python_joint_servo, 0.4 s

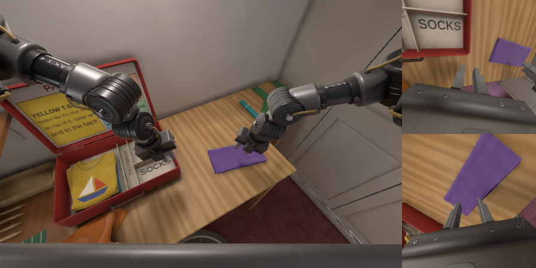R joints 97 30 -122 117 -50 -19 17, 489 -170 120, 23 18 -96, -40 -88 -26, 37. L joints 106 24 -116 134 -55 -12 31, 405 115 196, 12 -23 -97, 27 -93 25, 19. Torso joints 747. Base. Head 0 52. Camera 125 0 686, 62 0 -79, 0 -100 0
right.servo_j([1.690, 0.521, -2.122, 2.049, -0.873, -0.331, 0.295])
right.gripper.move(0.037)
left.servo_j([1.853, 0.416, -2.025, 2.330, -0.958, -0.217, 0.539])
left.gripper.move(0.019)
torso.move(0.747)
base.move(0.000, 0.000, 0.000)
head.move(0.002, 0.906)

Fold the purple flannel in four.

right.servo_j([1.668, 0.296, -2.117, 1.897, -0.950, -0.207, 0.169])
right.gripper.move(0.042)
base.move(0.000, 0.000, -0.001)
